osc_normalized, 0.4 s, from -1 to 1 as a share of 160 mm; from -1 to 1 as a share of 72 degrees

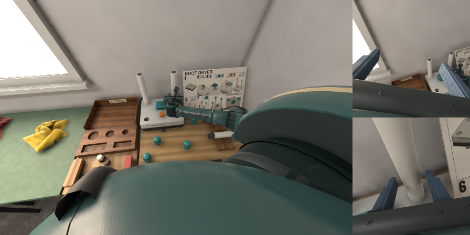R 618 -346 917, 79 -52 -32, -55 -83 0, 52. L 424 144 1418, 80 -57 -18, -59 -71 -38, 110. Base. Head -32 50. Camera 95 -40 1418, 54 -33 -77, -52 -85 0

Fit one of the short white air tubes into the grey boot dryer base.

[-0.340, -0.014, 0.042, 0.158, 0.047, -0.095, 0.05, 0.000, 0.000, 0.000, 0.000, 0.000, 0.000, -1.00, 0.000, 0.000, 0.000, 0.000, 0.000]
